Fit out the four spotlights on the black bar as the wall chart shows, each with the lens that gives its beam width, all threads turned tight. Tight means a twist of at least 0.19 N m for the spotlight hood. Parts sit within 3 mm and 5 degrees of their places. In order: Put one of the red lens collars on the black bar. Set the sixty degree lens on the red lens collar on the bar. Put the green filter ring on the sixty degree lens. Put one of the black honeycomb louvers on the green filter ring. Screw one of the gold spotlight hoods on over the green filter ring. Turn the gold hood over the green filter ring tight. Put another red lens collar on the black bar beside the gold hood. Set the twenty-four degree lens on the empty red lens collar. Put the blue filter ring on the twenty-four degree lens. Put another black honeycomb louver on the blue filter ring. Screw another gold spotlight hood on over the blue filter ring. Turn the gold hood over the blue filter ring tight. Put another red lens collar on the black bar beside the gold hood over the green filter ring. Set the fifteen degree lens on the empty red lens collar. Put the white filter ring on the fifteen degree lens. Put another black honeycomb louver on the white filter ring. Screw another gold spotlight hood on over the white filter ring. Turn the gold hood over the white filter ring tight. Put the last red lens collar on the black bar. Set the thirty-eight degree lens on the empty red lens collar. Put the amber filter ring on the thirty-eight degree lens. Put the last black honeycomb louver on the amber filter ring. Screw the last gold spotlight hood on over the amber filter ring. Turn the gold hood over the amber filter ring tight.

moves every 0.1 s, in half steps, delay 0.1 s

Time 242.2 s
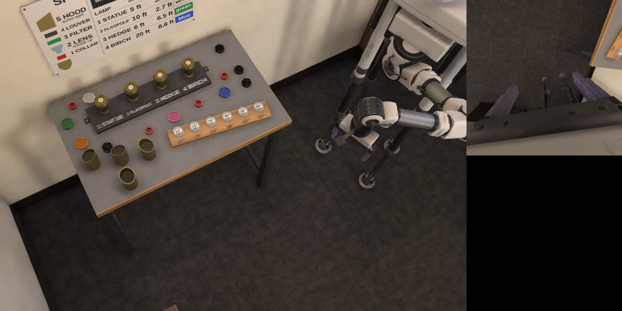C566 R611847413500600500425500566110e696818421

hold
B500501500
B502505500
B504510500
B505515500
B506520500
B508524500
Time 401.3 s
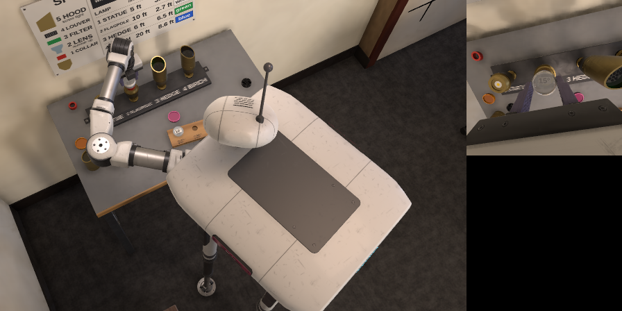C566 R420893503494599510586500552047e416845408

R499516503
R500512500
hold
hold
hold
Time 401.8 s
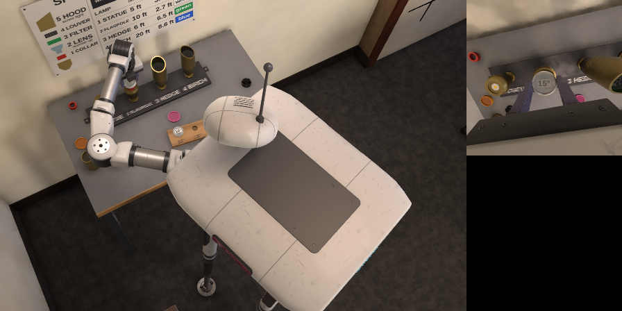C566 R420896503494599511586500552047e416846408

hold
hold
R500502500500500500513
hold
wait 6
R500486500
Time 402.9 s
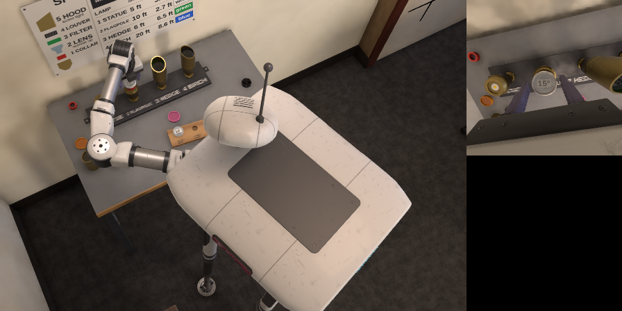C566 R420897503494599511586500552060e416847408

R500466500500500500497
R500438500
R504414500
R528402506
R559410512497500499500
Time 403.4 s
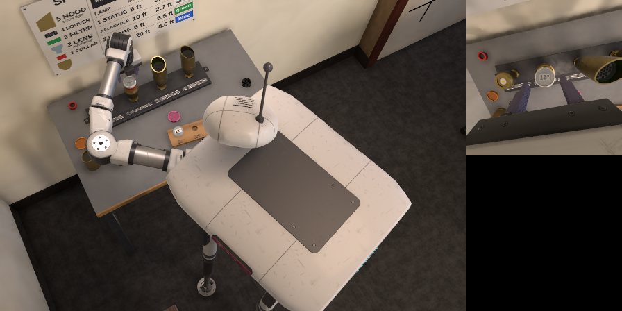C566 R420884503494599511586500552057e416840408

R592452518
R615496522497500497500
R625520524497500497500e513502557
R627526525497500497500e517506567
R627528524497500497500
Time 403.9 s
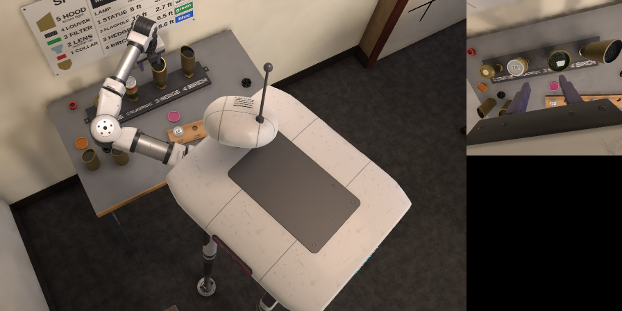C566 R445874508495600508586500552057e420833420

R625528524497500497500
R625528524497500497500
R625526524497500497500
R625526524497500499500
R625526524497502499500
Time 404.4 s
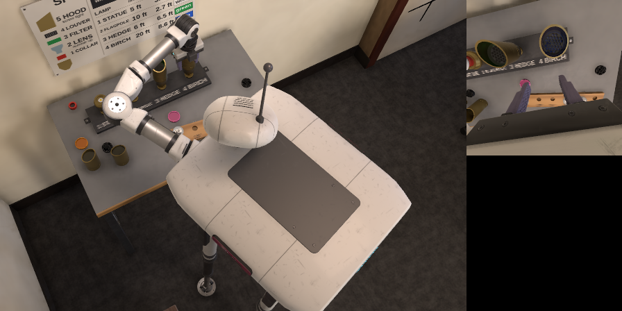C566 R479882515497600505585500552057e428833440

R625528524497502497500
R625528524497500497500
R625528524497500497500
R623530525
R613548523498500496500
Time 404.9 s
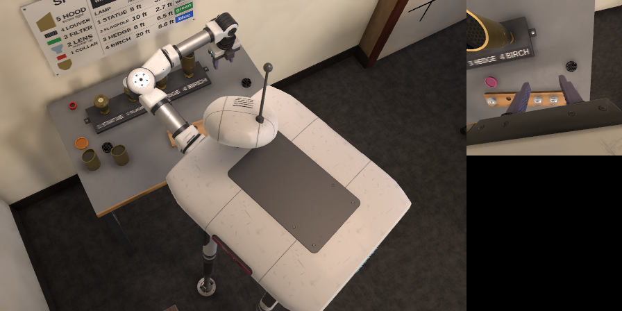C566 R513889522498600502586500552057e446835463

R598568518
R565590512499500498500
R533604506
R510596502
R503576501
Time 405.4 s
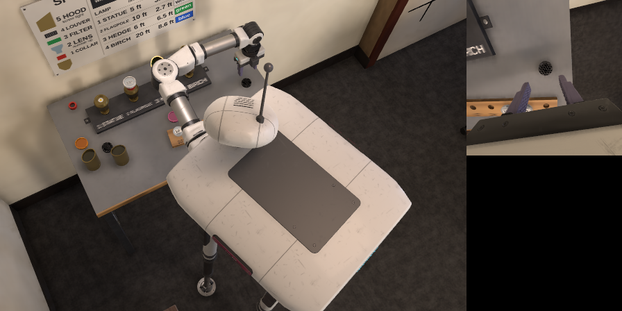C566 R535909527500600500586500552057e461845476

R500552500
R499532498
R499514498
hold
hold
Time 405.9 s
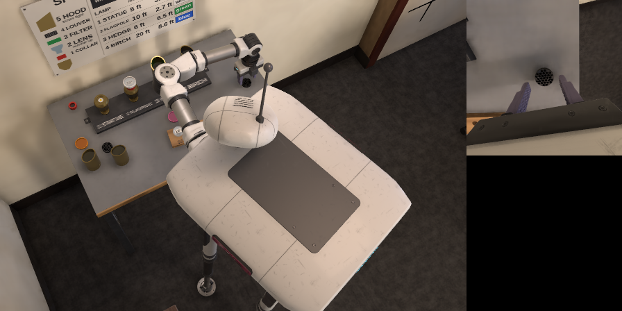C566 R536922526500600500586500552057e461851477

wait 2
R499508503
R499516503
R501524502
R503526501
R500520500
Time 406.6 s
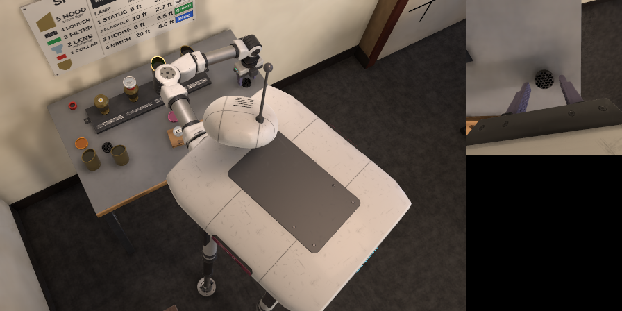C566 R535925527500600500586500552057e462853477

R498512501500500500477
R500506500
hold
hold
R500500500
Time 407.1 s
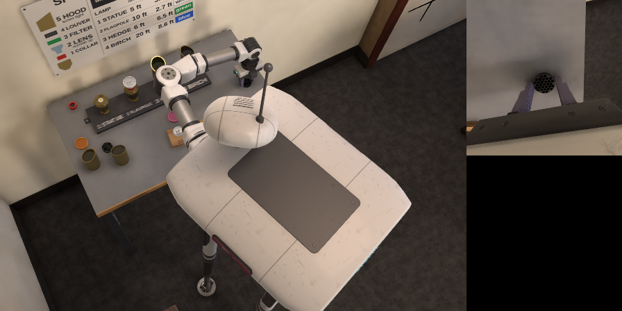C566 R536929527500600500586500552041e462854477

hold
R500500500500500500493
R500500500500500500504
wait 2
R500488500
R500470500
R498444501
R496420500
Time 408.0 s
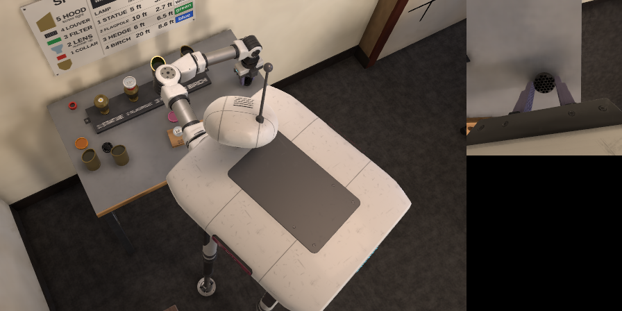C566 R536924527500600501586500551041e462853477

R486400497
R466394492
R436406487
R411428483
R394446479
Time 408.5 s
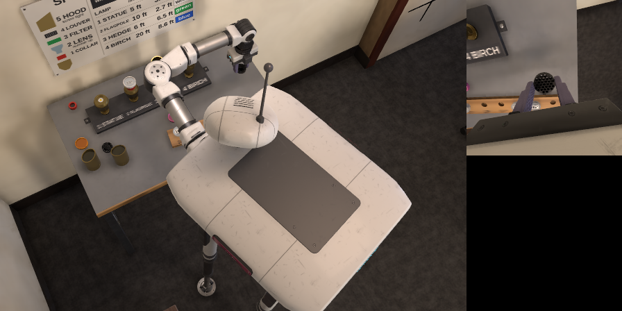C566 R525899525500600501586499551041e455840472

R387458477
R385462478
R385464478
R384464476
R384464476
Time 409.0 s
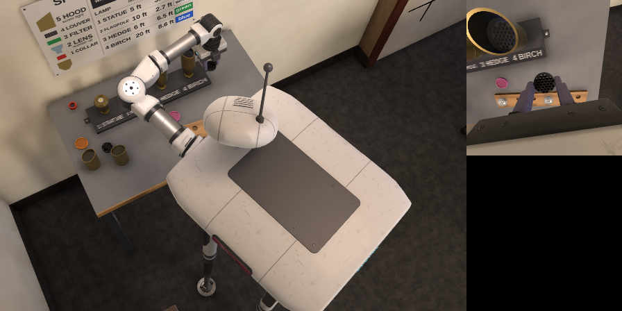C566 R495888518500600501586499551041e436835453

R385462478
R385462478
R383462479
R384464476
R385464478
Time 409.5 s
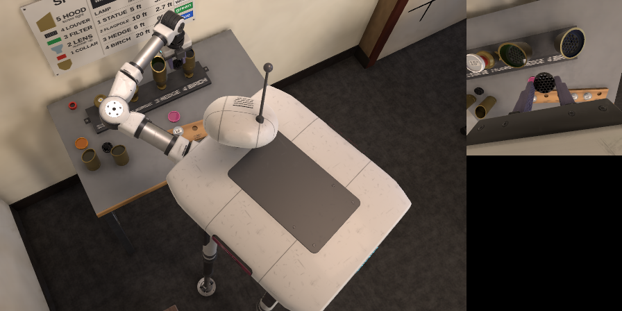C566 R463877512500600501586499551041e425832433

R385464478
R385462478
R385468478
R389492477
R398522479
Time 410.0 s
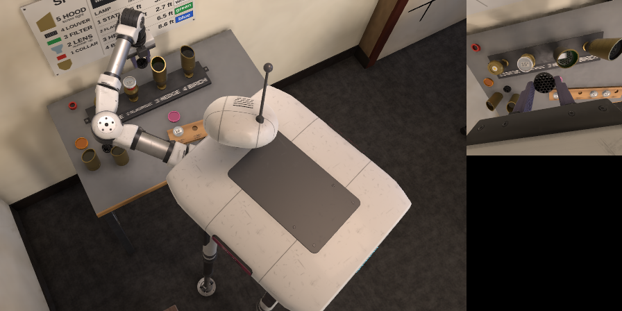C566 R432868506500600500586499551041e421830420

R432560487
R470588495
R494588500
R500570500500500500500
R500546500
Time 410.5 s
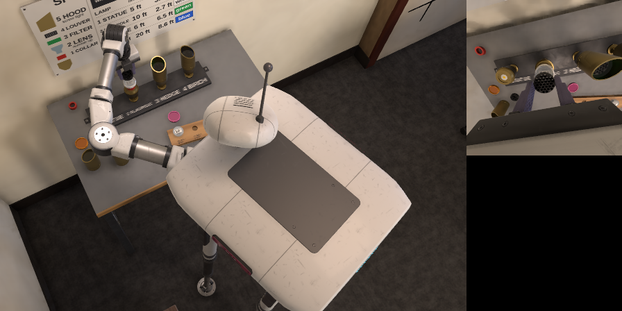C566 R420886503500600500586500551041e417839414

R500528500
R500514500
hold
hold
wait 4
R503508501
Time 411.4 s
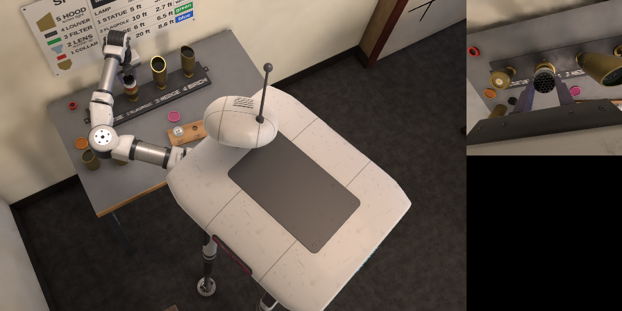C566 R420891503500600500586500551041e417843413

R503516501
R502518499
R500512500
R500506500
hold
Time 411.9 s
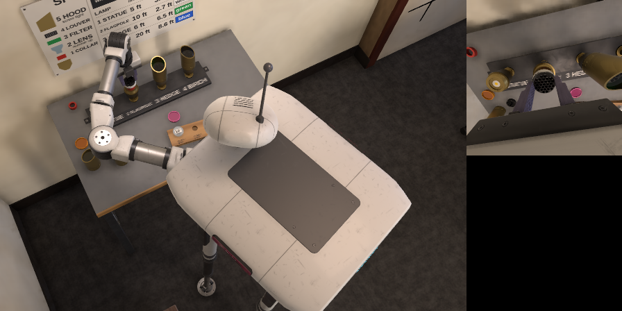C566 R420894503500600500586500551041e417844413

hold
hold
hold
R500502500500500500513
hold
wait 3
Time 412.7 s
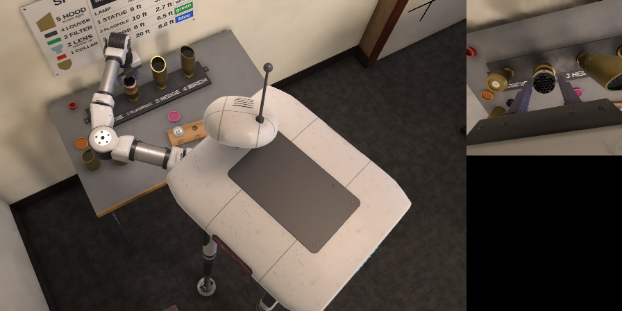C566 R420895503500600500586500551054e417844413

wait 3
R500484500500498500522
R498470496500492500500
R498466484500466500500
R497470471500436500500
R497480462500414500500
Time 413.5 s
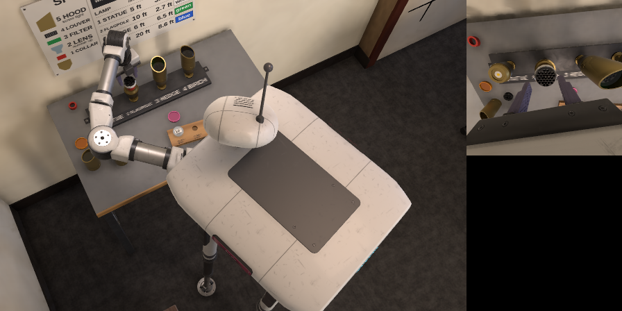C566 R420889501500600500575500566060e417842412

R495492457500402500500
R494500455500398500500
R496504454499398498500
R496508454499396498500
R494508455498396501500
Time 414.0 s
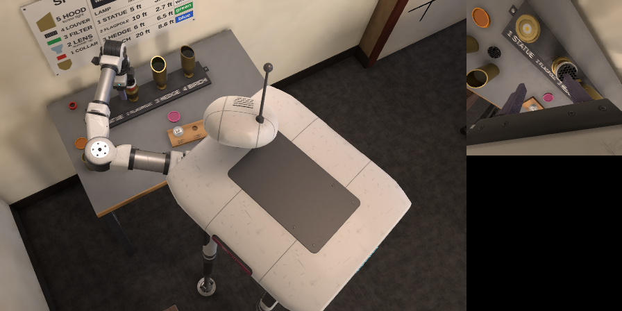C566 R419888489500600501493499600076e416837400

R494508455498398501500
R496510454500398500500
R496510454500396500500
R494508455500396500500
R494510455499398498500
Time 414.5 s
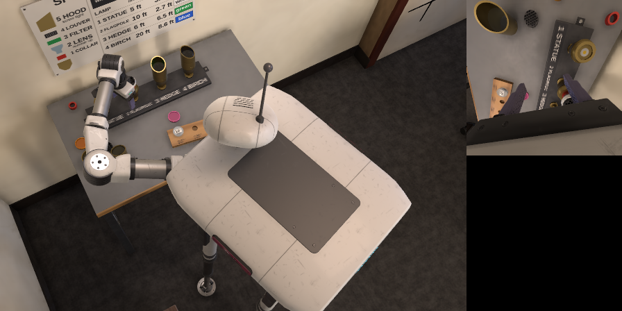C566 R418891477500600500414499551076e418833388

R495510457499398498500
R494510455500396500500
R494508455500396500500e515484457
R496508454498398501500e516484459
R496510454498398501500
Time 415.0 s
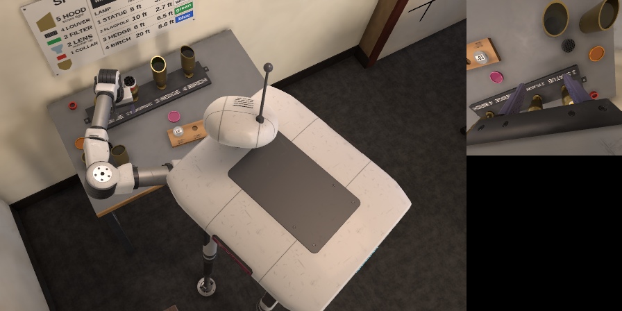C566 R416893464500600500409500459076e421828376

R495510457500396500500
R497508456500398500500e516496459
R496510454500398500500e513510458
R494510455500398500500e517500458
R494510455499396498500e522486465
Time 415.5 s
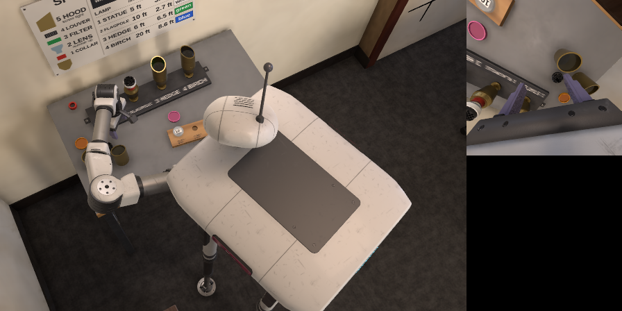C566 R415896452500600501482501402076e426826364

R496510454497398499500e516508461
R495512457498402501500e514516462
R495514461500408500500e519500466
R497514467500422500500e520488475
R498514475498440501500e515488483
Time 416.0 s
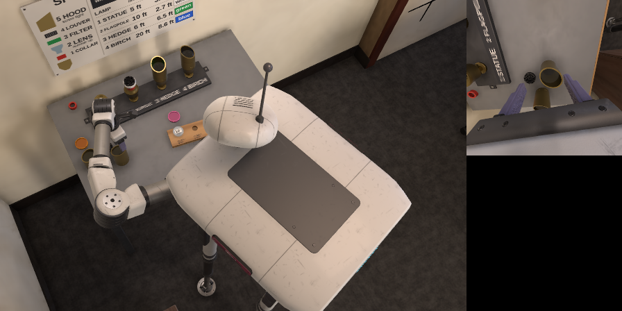C566 R414899441500600501566500425076e431826354

R498516484498462501500e507498491
R498516490500480500500
hold
R500502500500498500500
hold
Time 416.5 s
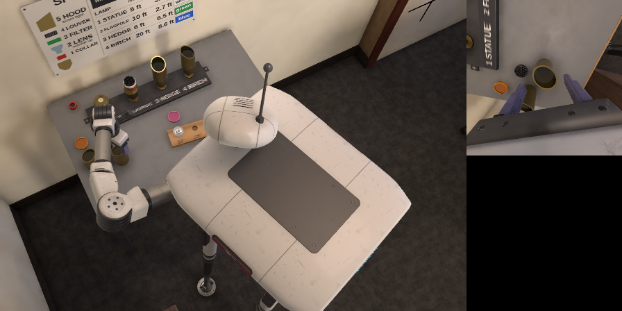C566 R414902437500600500583500444076e433825351

hold
hold
R499510498
R499522498
R499540498
R500556500
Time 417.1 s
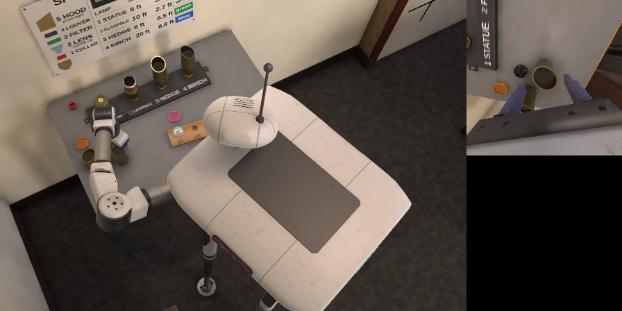C566 R414905437500600500583500444076e433826351

R500560500
R500556500
R500546500
R500536500
R500524500
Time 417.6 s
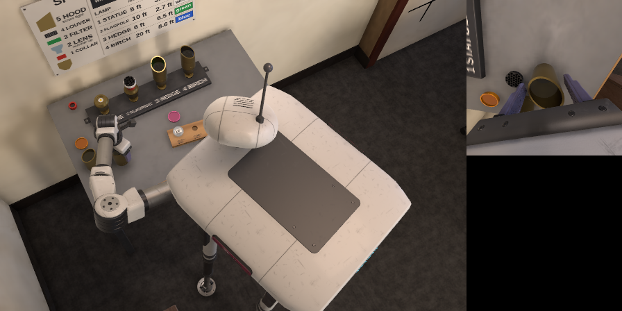C566 R413919437500600500583500444076e429833353

R500514500
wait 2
R500500500500500500472
hold
R500502500
hold
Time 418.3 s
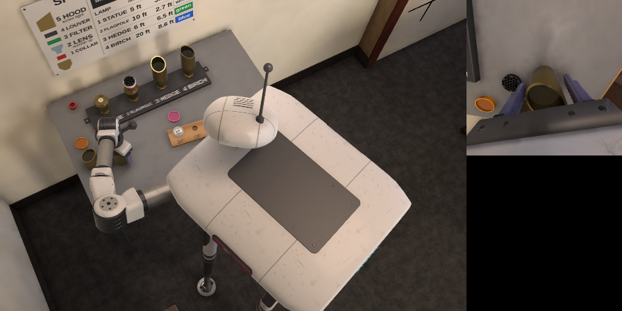C566 R413923437500600500583500444076e429835353

hold
hold
hold
hold
hold
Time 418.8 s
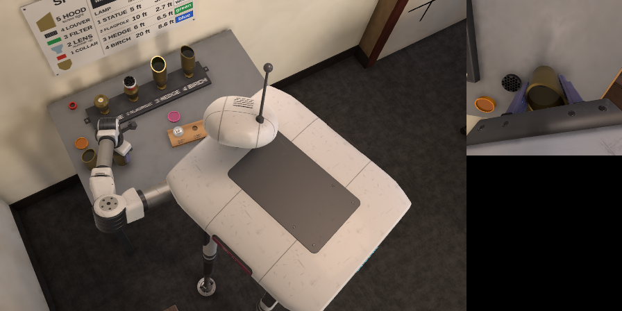C566 R413923437500600500583500444057e429835353

hold
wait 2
R500486500
R501470502
R501444513
R503422527
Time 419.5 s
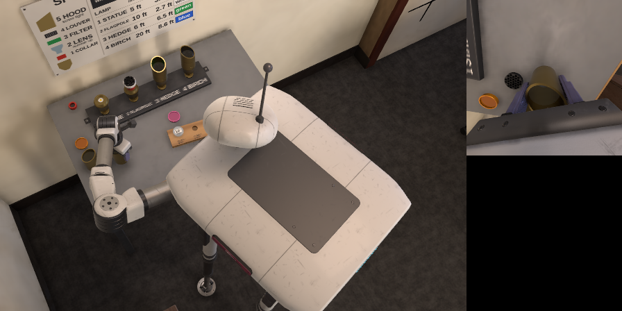C566 R414919438500600500583500444057e429833353

R506414556
R509420585
R510430604500498500500
R511438610
R513440609500498500500
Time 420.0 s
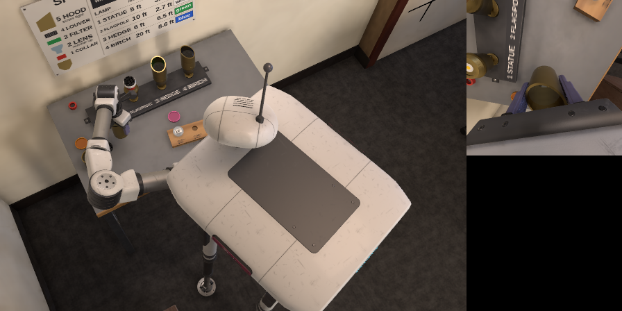C566 R415898458500600500583500445057e426824367

R513440611500498500500e475502603
R512442612500498500500e477518602
R512444612500498500500e489506604
R512448608
R513458601501498502500
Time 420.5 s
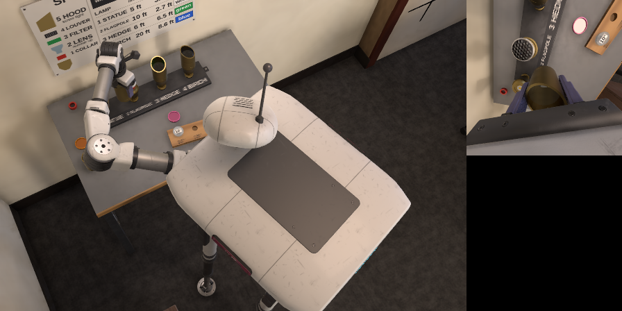C566 R419882488501600500584499446057e420823395

R510492576
R504520552
R499530524
R500524506
R502514499
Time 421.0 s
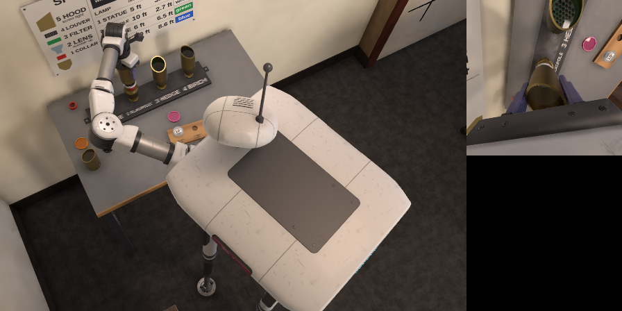C566 R420883503500600500585500447057e421823413

hold
hold
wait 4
R500508500
R500516500
R500520500
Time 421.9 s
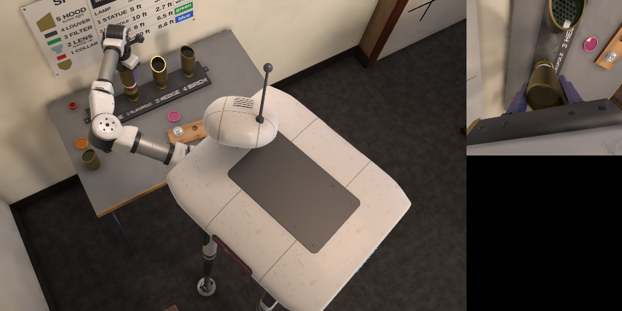C566 R420885503500600500585500447057e421824413

R501520502
R500514500
R500508500
hold
hold
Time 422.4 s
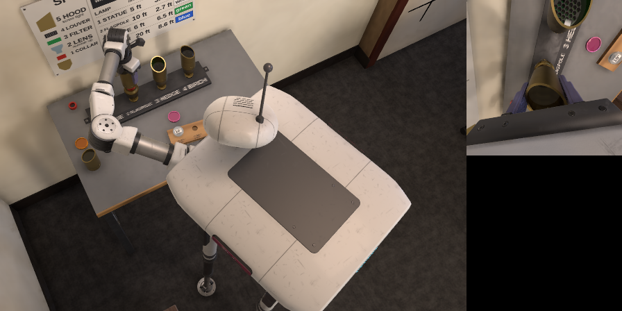C566 R420889503500600500585500447057e420826413

hold
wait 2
R500512500
R499526498
R499538498
R500540500
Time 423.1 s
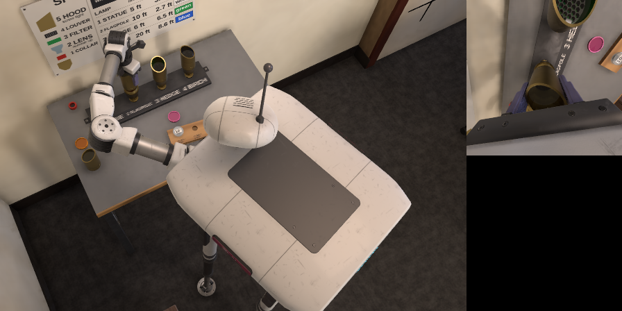C566 R420893503500600500585500447057e420828413

R500530500
R500518500
R500508500
hold
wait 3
R500502500499544498500
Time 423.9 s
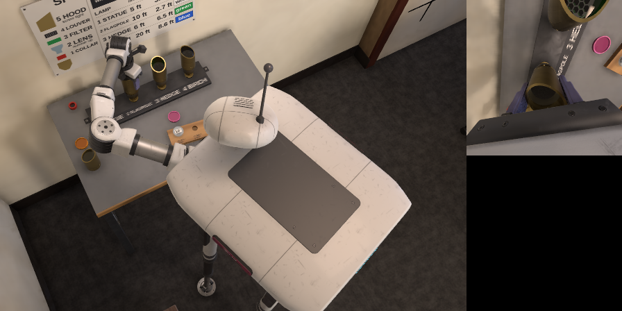C566 R420899503499600500585501447057e419831414

R500502500499588498500
R498502501499606498500
R498502501499608498500
R498502501499608498500
R498502501499608498500
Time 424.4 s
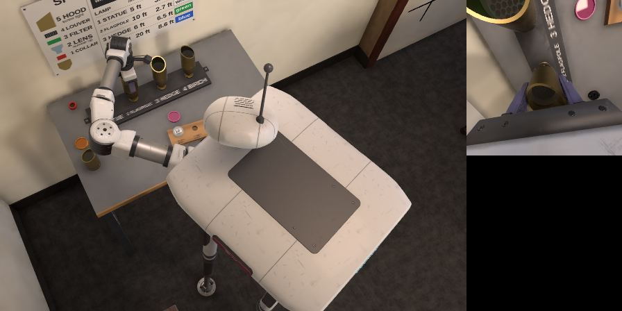C566 R421899503499600500529501404057e418834413

R499502503499608498500
R499502503499608498500
R499502503499608498500
R499502503499610498500
R499502503499610498500
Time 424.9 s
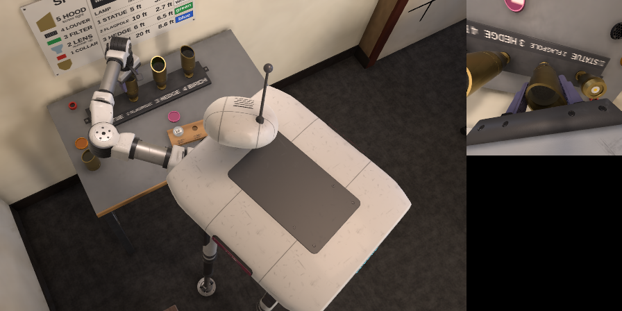C566 R420899503500600501436500424057e417838412

R500502504499608498500
R500502504499608498500
R500502504499608498500
R500502504499608498500
R500502504499608498500
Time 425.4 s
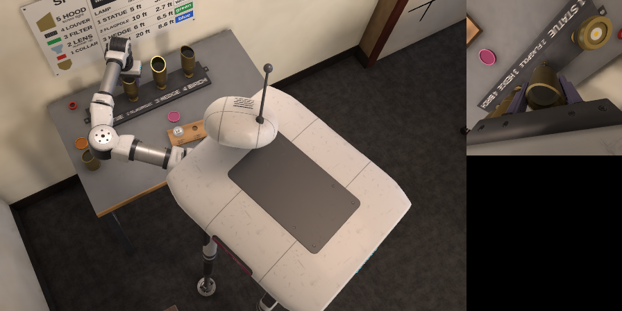C566 R420899502500600501401500513057e417841412

R502502504499610498500
R502502506500610500500
R502502506500608500500
R502502504500608500500
R503502503500608500500
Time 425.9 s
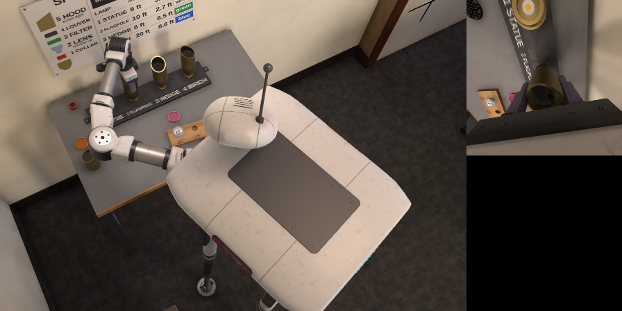C566 R420899503500600500458500591057e417844413

R503502503500610500500
R503502503500610500500
R503502503500608500500e499518503
R503502503500608500500
R503502501500610500500
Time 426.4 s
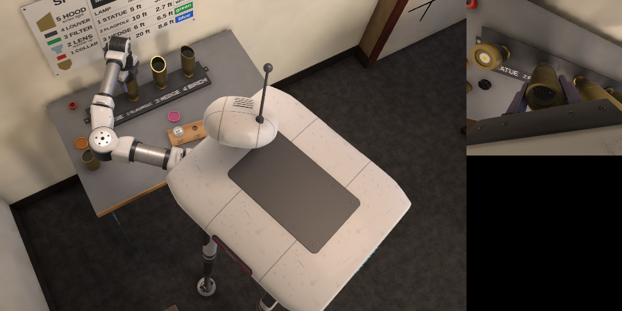C566 R420899503500600500553500585057e416846413

R503502501499610498500
R503502501499600498500
R503502501499562498500
R502502499499524498500
hold
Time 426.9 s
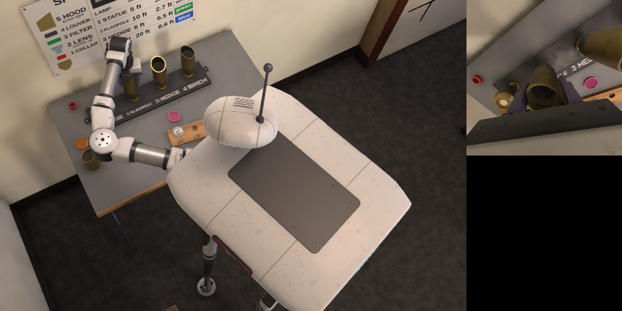C566 R420900503500600500599500514057e416848413

hold
R500500500500500500500
hold
hold
hold
R500500500500500500511
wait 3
R500500500500496500500
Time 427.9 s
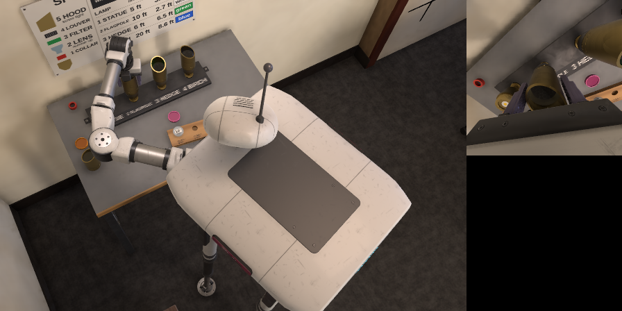C566 R420900503500600500599500511068e416848413

R500500500500462500500
R500502500500418500500
R500500500500396500500
R502500499500390500500
R502500499500390500500
